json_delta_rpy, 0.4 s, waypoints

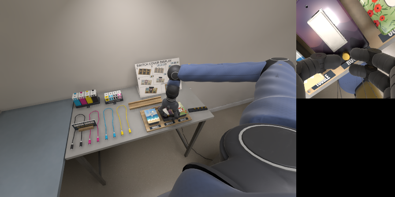R 534 -476 921, 0 0 -100, -84 -54 -1, 13, tips 0 -19 159, 15 17 160, -15 17 160. Base. Head -32 43. Camera 125 -53 1643, 62 -38 -69, -53 -85 0

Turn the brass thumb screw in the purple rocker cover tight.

{"arm": {"position": {"x": -3.7, "y": -4.4, "z": -0.5}, "rotation": {"roll": 0.1, "pitch": 0.0, "yaw": 37.3}, "grip": 0.07, "thumb": {"thumb_x": 0.0, "thumb_y": 2.0, "thumb_z": 0.0}, "index": {"index_x": 0.0, "index_y": -1.0, "index_z": 0.0}, "middle": {"middle_x": 0.0, "middle_y": -0.6, "middle_z": 0.2}}, "base": {"forward": -0.1, "left": 0.0, "turn_left": 0.0}}
